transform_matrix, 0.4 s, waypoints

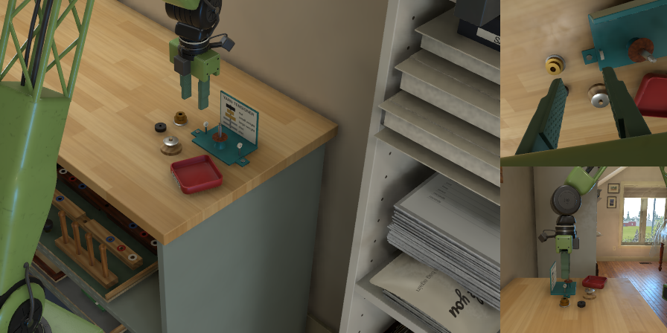R 704 25 82, 0 1 -100, -23 -97 -1, 44. Camera -538 -833 1130, 67 39 -63, 52 -86 3
matrix: 0.972 -0.234 0.002 0.704 -0.234 -0.972 0.006 0.025 0.000 -0.006 -1.000 0.082; gripper: 0.044

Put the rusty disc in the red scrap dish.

matrix: 0.973 -0.230 -0.001 0.685 -0.230 -0.973 0.003 -0.051 -0.002 -0.003 -1.000 0.062
